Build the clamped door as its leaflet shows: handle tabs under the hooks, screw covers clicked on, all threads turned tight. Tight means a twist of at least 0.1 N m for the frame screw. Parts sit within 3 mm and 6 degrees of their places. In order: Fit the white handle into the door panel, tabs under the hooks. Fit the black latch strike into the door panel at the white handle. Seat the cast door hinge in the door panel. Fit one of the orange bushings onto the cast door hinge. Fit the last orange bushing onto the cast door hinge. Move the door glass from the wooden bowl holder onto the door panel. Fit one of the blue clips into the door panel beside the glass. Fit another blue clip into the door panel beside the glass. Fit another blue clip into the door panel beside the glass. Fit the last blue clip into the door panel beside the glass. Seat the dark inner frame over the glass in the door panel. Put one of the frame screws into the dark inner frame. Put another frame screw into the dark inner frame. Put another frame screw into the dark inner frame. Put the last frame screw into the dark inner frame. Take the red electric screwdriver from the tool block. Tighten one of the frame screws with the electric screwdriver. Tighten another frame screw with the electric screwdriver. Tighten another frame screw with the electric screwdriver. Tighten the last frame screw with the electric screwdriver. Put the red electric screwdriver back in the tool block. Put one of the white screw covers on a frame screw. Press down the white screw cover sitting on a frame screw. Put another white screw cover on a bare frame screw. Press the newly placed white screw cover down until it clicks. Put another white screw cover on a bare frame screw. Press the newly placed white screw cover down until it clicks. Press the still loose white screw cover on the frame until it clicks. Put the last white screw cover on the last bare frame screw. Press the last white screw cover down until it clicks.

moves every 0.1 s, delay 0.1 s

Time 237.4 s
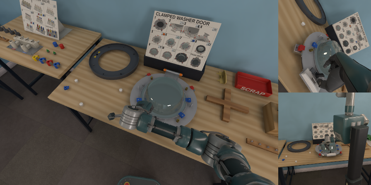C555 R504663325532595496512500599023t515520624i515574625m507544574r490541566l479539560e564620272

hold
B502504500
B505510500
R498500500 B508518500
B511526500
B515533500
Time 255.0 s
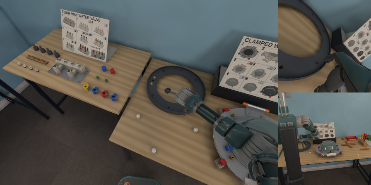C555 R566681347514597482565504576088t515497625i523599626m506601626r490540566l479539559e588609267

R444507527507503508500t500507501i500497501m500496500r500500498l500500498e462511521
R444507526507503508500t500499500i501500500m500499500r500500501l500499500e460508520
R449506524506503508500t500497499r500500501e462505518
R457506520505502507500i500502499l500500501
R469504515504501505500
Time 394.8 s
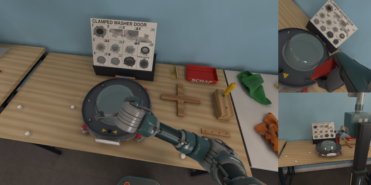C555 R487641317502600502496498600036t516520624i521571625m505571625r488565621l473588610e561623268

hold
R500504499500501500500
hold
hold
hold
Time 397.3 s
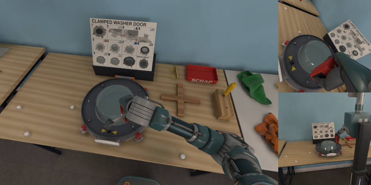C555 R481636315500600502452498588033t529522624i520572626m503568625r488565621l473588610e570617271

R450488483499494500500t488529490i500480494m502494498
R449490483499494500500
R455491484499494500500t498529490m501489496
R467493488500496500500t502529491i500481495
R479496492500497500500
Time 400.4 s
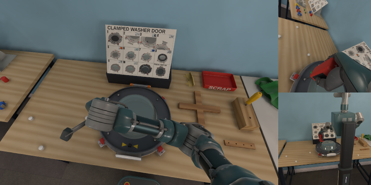C555 R455629306500600501441499581035t524522624i521572626m503570625r488565621l473588610e544618281

hold
hold
hold
R500502499
R499505499500499500500
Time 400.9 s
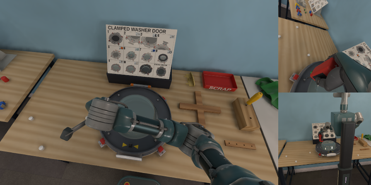C555 R455630306500600501441499581035t524522624i521573626m503570625r488565621l473588610e545618281

R499509499
R499510498500499501500
R499509498500499501500
R499507498
R499503499500499500500
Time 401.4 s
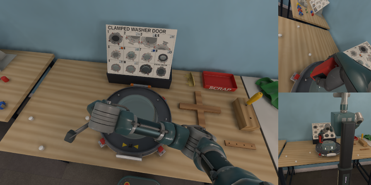C555 R455634306499600501440499580035t524522624i521573626m503570625r488565621l473588610e547619279

hold
hold
Rt499529491
hold
R500501500
R501503502
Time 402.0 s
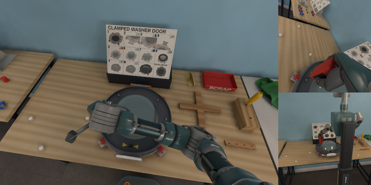C555 R455635306499600501440499580035t524522624i521572626m503570625r488565621l473588610e547620278

R502505503
R503507503
R502507502
R500505500
hold
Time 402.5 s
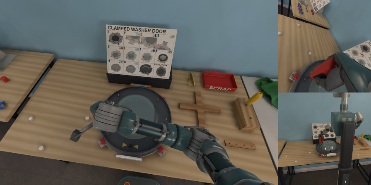C555 R456639308499600501440499580035t524521624i521572626m503570625r488565621l473588610e549620277

Rt498529491i500480494
hold
hold
R500501500
R500503500
R500504500
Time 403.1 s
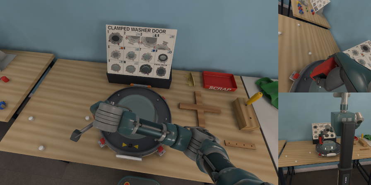C555 R456639308499600501440499580035t524521624i521572626m503570625r488565621l473588610e549620277

R499504499501501500500
R499505499
hold
hold
hold
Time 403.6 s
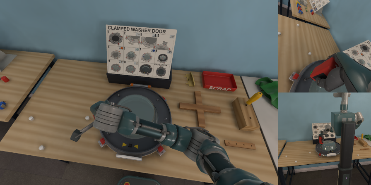C555 R456639309499600501440498580035t523521624i521572625m503570625r488565621l473588610e549620277

R500505499500501500500
hold
R499504499
R499504499
R499504499501501499500
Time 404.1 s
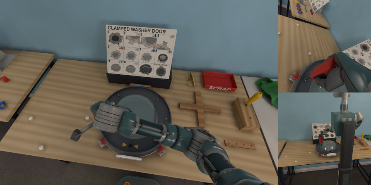C555 R456639309498600501441498581035t523521624i521572625m503570625r488565621l473588610e549620277

R500505499
hold
hold
R499504499
R499504499500501500500
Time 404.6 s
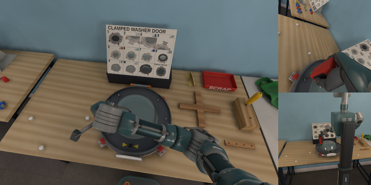C555 R456639309499600501441498581035t523521624i521572625m503570625r488565621l473588610e549621277

R499505499
hold
hold
hold
R500504499501501499500
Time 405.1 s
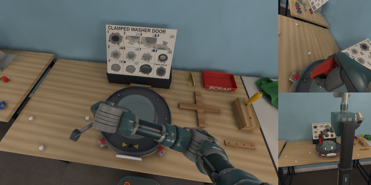C555 R456640309499600501442498581035t523521624i521572625m503570625r488565621l473588610e548621277

hold
R499505499
R499505499500501500500
hold
R499504499
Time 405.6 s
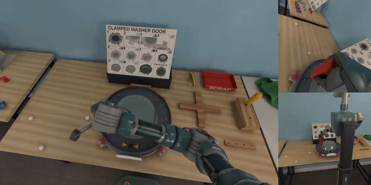C555 R456640309499600501443499582035t523521624i521572625m503570625r488565621l473588610e548621277

hold
hold
R499504498501501500500
hold
hold
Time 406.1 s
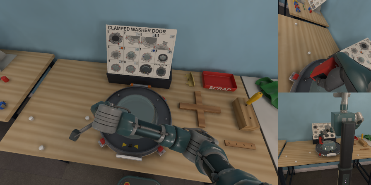C555 R456640309499600501444499583035t523521624i521572625m503570625r488565621l473588610e548621276

R499505499
hold
R500504499500501499500
hold
hold
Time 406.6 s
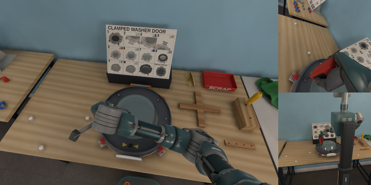C555 R456640309499600501444499583035t523521624i521572625m503570625r488565621l473588610e548621276

R499505499
R499505499501501500500
hold
hold
R499504499
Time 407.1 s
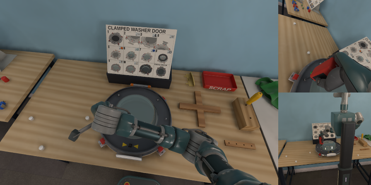C555 R456640309499600501445498584035t523521624i521572625m503570625r488565621l473588610e548621276

hold
hold
R499504499500501500500
hold
hold
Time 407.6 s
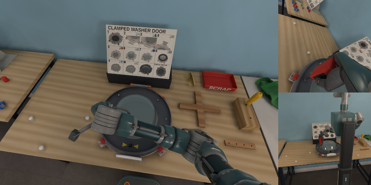C555 R456641309499600501446499584035t523521624i521572625m503570625r488565621l473588610e547622276

R500505498
R500505498501501500500
R500504499t512531491i498483496m500487496
R498499500500500500500t518532490i498485496m499485495
R499499500t521532490
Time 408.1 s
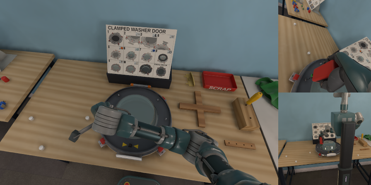C555 R456641308498600502445498584036t508521624i522569625m505575626r488565621l473588610e548622276

hold
hold
hold
R499499499500499499500
R499499499500494500500
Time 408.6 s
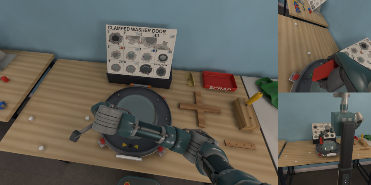C555 R456640308498600501444498583037t510520624i522570625m504574626r488565621l473588610e548621276

R499499500499489500500t519533489i498484495m499485495
R499499499499486500500
R499499499500484500500
R498498499500485500500t514533489m500488496
R498493499500488500500
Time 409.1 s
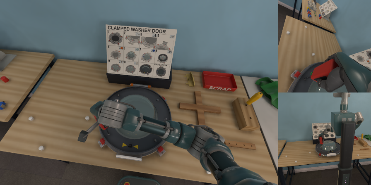C555 R456640308499600501426499567036t519520624i521571625m502572625r488565621l473588610e553618278

R498488498500492501500t510531489i499482495m500491497
R498484499
R498480499500500501500t495530490i500481495m502491497
hold
R499490498
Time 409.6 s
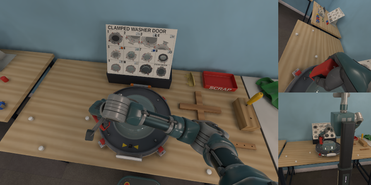C555 R456637308498600500418499557034t528522624i520572625m502570625r488565621l473588610e555615281

hold
Rt498529491m501489497
R500500500500499500500
hold
R500501499t500530491
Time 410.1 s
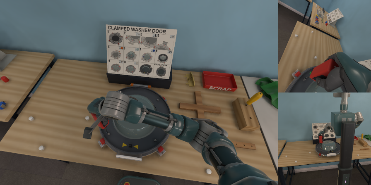C555 R456635308498600500418499557035t522522624i520572626m503572625r488565621l473588610e554615282

R499505500
R500508501t501530490
R500509501
R500507500
R499503499
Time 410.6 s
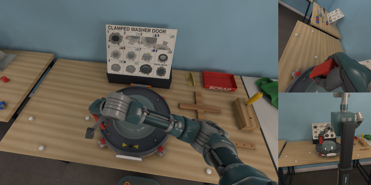C555 R456638309498600500417499556035t525522624i520572626m503572625r488565621l473588610e555616281

R500503499500500499500
Rt500529490
hold
hold
R499503498
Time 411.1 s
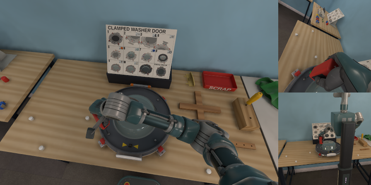C555 R456638309498600500417498556034t527522624i520573626m503571625r488565621l473588610e555616281

R499504497
hold
R500505498
R500505498500501499500
hold
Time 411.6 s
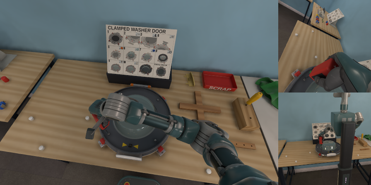C555 R456638309498600501417498556034t528522624i520573626m503571625r488565621l473588610e555616281

R499506497
hold
R499500499500501500500
R500501499
R500504499
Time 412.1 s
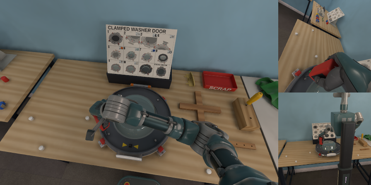C555 R456640308499600501418499557034t528522624i520573626m503571625r488565621l473588610e555616280

R499506499
R499507499
hold
R500505498499501499500t498528492
R500505498
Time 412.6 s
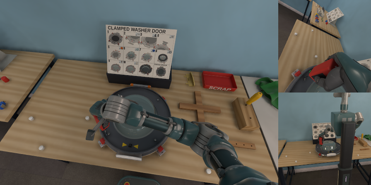C555 R455641309498600501418498558034t528523623i520573626m503571625r488565621l473588610e555617280

hold
hold
R500505498500501499500
hold
hold
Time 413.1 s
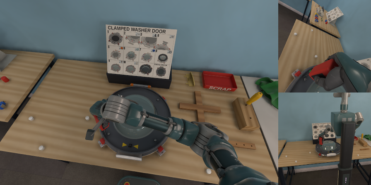C555 R455641309498600501419498559034t529523624i520573625m503570625r488565621l473588610e555617280

hold
hold
R500506498
R500506498500501499500
hold
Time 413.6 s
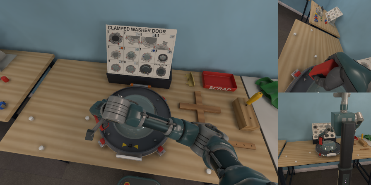C555 R455641309498600501419498559033t529522624i520572625m503570625r488565621l473588610e555617280

hold
hold
hold
R500505498499501498500t495529491m500493498
hold
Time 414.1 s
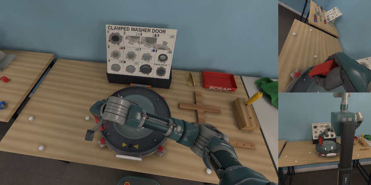C555 R455641309497600501420497560033t529522624i520572625m503570625r488565621l473588610e555617279

hold
R500506497
hold
hold
R500506497499501498500
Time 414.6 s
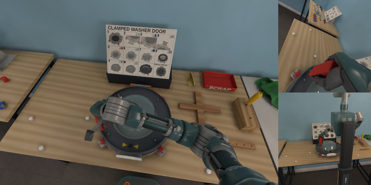C555 R455641309497600502421497561033t529522624i520572625m502570625r488565621l473588610e555618279

hold
hold
hold
hold
hold
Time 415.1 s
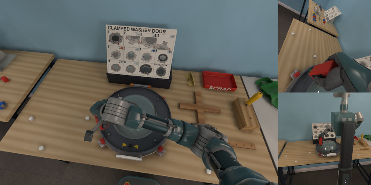C555 R455641309497600502421497562033t529522624i520572625m502569625r488565621l473588610e554618279

R500505497498501498500
hold
R500506497
hold
hold
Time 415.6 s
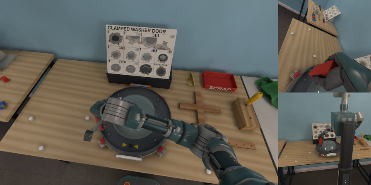C555 R455641309497600502422497562033t529522624i520572625m502569625r488565621l473588610e554618279

hold
R500506497498501498500
hold
hold
Rt494529491
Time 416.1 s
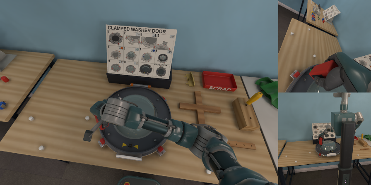C555 R455641309497600502423497563033t529522624i520572625m502569624r488565621l473588610e554618278

hold
hold
hold
R500506497498501498500
hold
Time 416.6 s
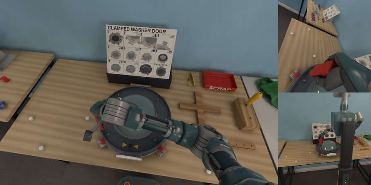C555 R455641309497600502423497563034t527522624i520572625m502570624r488565621l473588610e554618278

hold
hold
hold
R500506497499500498500
hold
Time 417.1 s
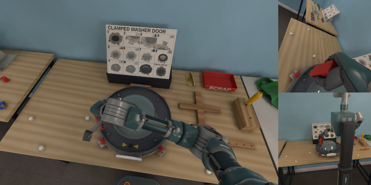C555 R455641309497600502423496564034t527522624i520572625m502570624r488565621l473588610e554618278

R500506497498501498500
hold
hold
hold
hold
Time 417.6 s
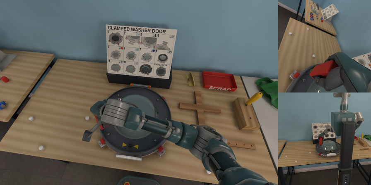C555 R456641309497600502424496565034t527522624i520572625m502570624r488565621l473588610e554619278

R499506496498500498500
hold
hold
R500506497
R500505497498501498500
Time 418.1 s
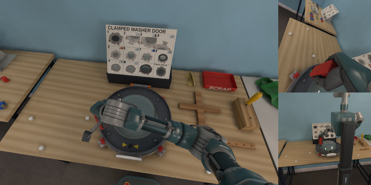C555 R455641309497600502425496565034t527522624i520572625m502570624r488565621l473588610e554619278

hold
R500506497
Rt496530490i501482496m501494499
hold
hold
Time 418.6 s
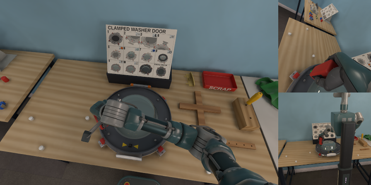C555 R455641309497600503425496566034t527521624i520572625m502570624r488565621l473588610e554619278

hold
R500501497
R500496497
R500491498
R499487499
